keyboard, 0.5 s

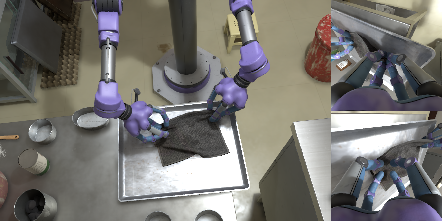R -125 1061 483, 59 80 -2, 54 -42 -73, 33, tips 0 -25 178, 27 0 179, 0 27 179, -27 1 179. L 86 1061 533, -50 81 -31, 36 52 78, 0, tips 0 10 181, 13 3 181, -1 -10 184, -9 1 183. Camera 1094, -9 88 47, 99 10 0

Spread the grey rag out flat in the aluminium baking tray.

R> a4 f3 s4 x17 thumb 0 7 0 index -8 0 0 middle 0 -8 0 ring 8 -1 0 L> x1
